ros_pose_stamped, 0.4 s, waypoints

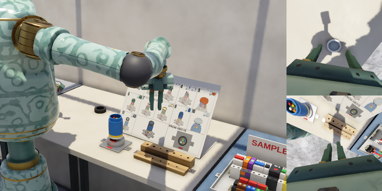R 417 -299 237, 0 0 -100, 90 -43 -1, 17. L 201 295 38, 0 1 -100, -88 -47 -1, 76. Base. Camera -263 -1272 748, 50 78 -37, 84 -53 2
right_pose: {position: {x: 0.4167, y: -0.2991, z: 0.2366}, orientation: {x: -0.846, y: -0.533, z: 0.001, w: 0.003}}
right_gripper: {position: 0.0168}
left_pose: {position: {x: 0.2009, y: 0.2953, z: 0.0383}, orientation: {x: -0.858, y: 0.513, z: 0.003, w: 0.005}}
left_gripper: {position: 0.0762}
base: {forward: 0.0000, left: 0.0000, turn_left: 0.000}

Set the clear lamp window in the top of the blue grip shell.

left_pose: {position: {x: 0.2041, y: 0.2926, z: 0.0181}, orientation: {x: -0.858, y: 0.513, z: 0.003, w: 0.006}}
base: {forward: 0.0000, left: -0.0001, turn_left: 0.000}
